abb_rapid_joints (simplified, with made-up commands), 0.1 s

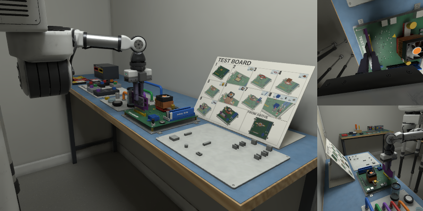R joints -88 103 90 111 78 85 68, 632 243 94, 0 0 -100, 100 0 0, 10. Torso joints 648. Base. Camera 147 -606 353, 55 79 -29, 82 -57 1
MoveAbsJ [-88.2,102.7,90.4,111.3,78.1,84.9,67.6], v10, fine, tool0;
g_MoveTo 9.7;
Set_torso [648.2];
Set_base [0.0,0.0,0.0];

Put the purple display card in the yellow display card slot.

MoveAbsJ [-87.8,102.7,90.9,111.4,78.5,84.9,67.1], v20, fine, tool0;
g_MoveTo 0.0;
Set_base [0.0,-0.1,0.0];
